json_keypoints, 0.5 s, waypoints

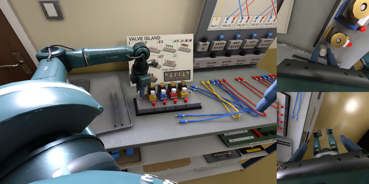R 349 -51 1206, 0 0 -100, 0 -100 0, 110. L 408 376 975, 0 0 -100, -34 -94 0, 24. Base. Head 46 40. Camera 89 61 1355, 54 55 -64, 72 -70 0
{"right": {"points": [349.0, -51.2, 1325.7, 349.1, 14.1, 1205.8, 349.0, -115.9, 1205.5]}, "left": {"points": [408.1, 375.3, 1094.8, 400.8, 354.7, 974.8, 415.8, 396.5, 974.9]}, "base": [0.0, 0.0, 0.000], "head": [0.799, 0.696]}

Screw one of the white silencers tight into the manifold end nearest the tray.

{"right": {"points": [348.6, -51.3, 1325.8, 348.7, 14.0, 1205.9, 348.6, -116.0, 1205.6]}, "left": {"points": [406.8, 375.3, 1094.4, 400.4, 346.6, 974.4, 413.3, 404.5, 974.5]}, "base": [0.0, 0.2, 0.000], "head": [0.797, 0.696]}
